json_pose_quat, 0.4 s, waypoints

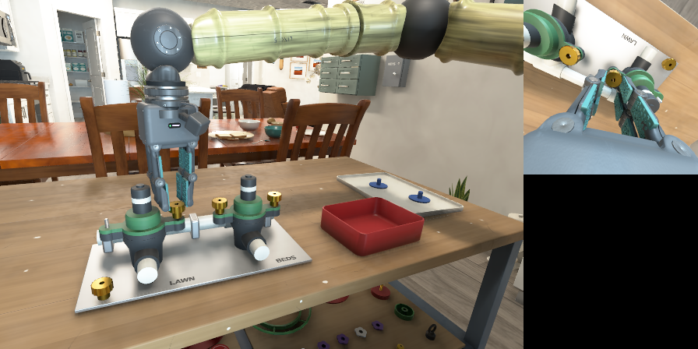R 678 291 918, 0 0 -100, 0 100 0, 26. Camera 221 424 1105, 79 -53 -31, -55 -83 4
{"arm": {"position": [0.678, 0.291, 0.918], "rotation": [0.002, -0.001, 1.000, 0.000], "gripper": 0.026}}

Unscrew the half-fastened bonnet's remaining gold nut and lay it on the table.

{"arm": {"position": [0.674, 0.283, 0.920], "rotation": [-0.002, 0.271, 0.962, -0.001], "gripper": 0.039}}
